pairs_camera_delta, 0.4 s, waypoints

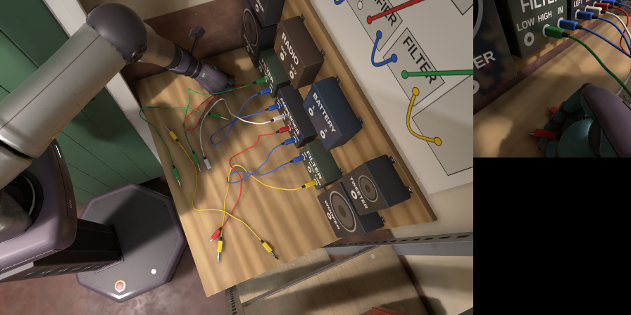R -23 -266 1008, 43 -18 88, 69 69 -20, 1, tips 16 34 124, 17 56 126, 7 44 73, -10 41 65, -22 39 59. Base. Camera 892, 4 -30 -95

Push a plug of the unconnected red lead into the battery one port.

position x=+0 y=-1 z=-4 rotation rx=+0.0 ry=-0.1 rz=+0.0 grip=-1 thumb thumb_x=+1 thumb_y=+21 thumb_z=-8 index index_x=+3 index_y=-21 index_z=-9 middle middle_x=+0 middle_y=+0 middle_z=-4 ring ring_x=+0 ring_y=+0 ring_z=-4 little little_x=+1 little_y=+0 little_z=-4 | base forward=+0 left=+0 turn_left=+0.0
